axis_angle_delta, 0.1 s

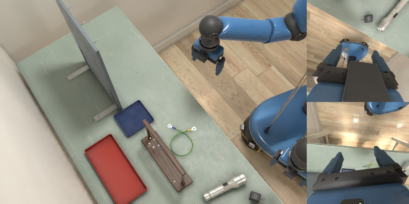R 365 -435 182, 0 -1 -100, 0 100 -1, 94. L 536 4 179, -1 -1 -100, 0 -100 1, 94. Base. Camera 970 -58 1338, -28 -34 -90, -63 77 -9

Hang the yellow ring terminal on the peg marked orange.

right position: -0.4 -0.8 -0.2; rotation: 0.84 -0.54 -0.02 0.7
left position: -0.4 -0.8 0.2; rotation: 0.86 -0.51 -0.04 0.7
base: 0.1 0.1 0.0
